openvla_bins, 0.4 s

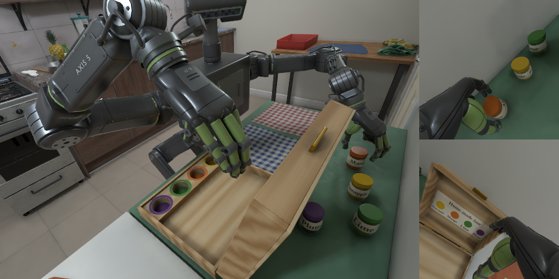R 6 14 351, 8 82 56, 77 30 -56, 96, tips 15 -12 123, 21 106 124, 4 106 125, -13 107 122, -28 104 102. L 468 35 664, 8 83 56, -65 -38 66, 64, tips 15 -8 124, 24 -86 125, 6 -86 125, -10 -40 66, -21 -39 59. Base. Camera 505, -8 -82 -56

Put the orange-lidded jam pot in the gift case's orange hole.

128 128 128 128 128 128 255 128 128 128 128 128 128 128 128 128 128 128 128 128 128 128 128 128 128 128 128 128 136 128 123 128 128 134 128 128 134 128 128 128 128 128 128 128 128 128 128
